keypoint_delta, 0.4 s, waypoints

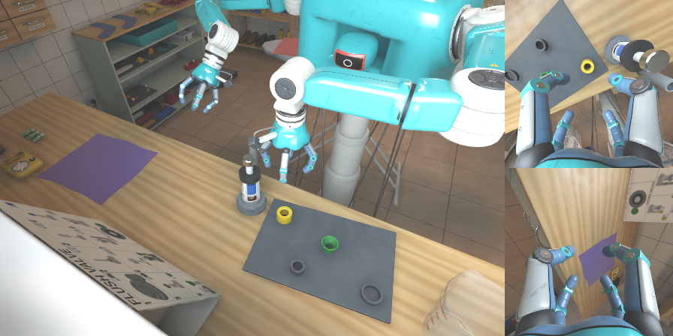R -193 479 785, -46 79 -41, -87 -50 3, 55, tips 0 -35 123, 35 0 123, 0 34 123, -34 0 123. L 65 473 497, -1 100 -1, -97 0 24, 74, tips 0 44 123, 44 0 123, 0 -44 123, -44 0 123. Camera 677, -2 69 72, 100 3 0

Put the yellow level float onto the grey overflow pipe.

R499500500496499501504503500t500500499i500500500m500500500r500500500 L501631493500500499501500503t500500500i500500500m500500500r500500500
